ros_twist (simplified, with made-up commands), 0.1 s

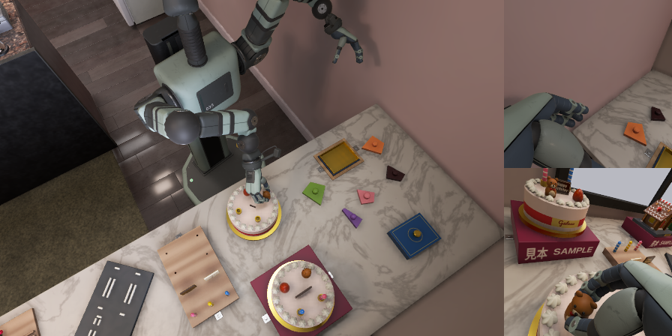R 499 -85 133, 40 23 -89, 50 -87 0, 19, tips 12 22 104, 20 53 105, 5 54 105, -8 37 46. L 336 449 265, 59 -48 -65, -52 -84 15, 81, tips 13 10 103, 18 -89 104, 3 -89 105, -11 -90 102. Base. Camera 799 -333 1133, -37 25 -90, 64 77 -5

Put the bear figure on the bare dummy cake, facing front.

right_twist: {linear: {x: 0.002, y: 0.002, z: -0.013}, angular: {x: 0.00, y: 0.10, z: 0.13}}
right_gripper: {position: 0.004}
right_thumb: {thumb_x: 0.000, thumb_y: 0.000, thumb_z: 0.000}
right_index: {index_x: 0.000, index_y: 0.000, index_z: 0.000}
right_middle: {middle_x: 0.000, middle_y: 0.000, middle_z: 0.000}
right_ring: {ring_x: 0.000, ring_y: 0.000, ring_z: 0.000}
left_twist: {linear: {x: 0.000, y: 0.000, z: 0.000}, angular: {x: 0.00, y: 0.00, z: 0.00}}
left_gripper: {position: 0.081}
left_thumb: {thumb_x: 0.000, thumb_y: 0.000, thumb_z: 0.000}
left_index: {index_x: 0.000, index_y: 0.000, index_z: 0.000}
left_middle: {middle_x: 0.000, middle_y: 0.000, middle_z: 0.000}
left_ring: {ring_x: 0.000, ring_y: 0.000, ring_z: 0.000}
cmd_vel: {linear: {x: 0.000, y: 0.000}, angular: {z: 0.00}}
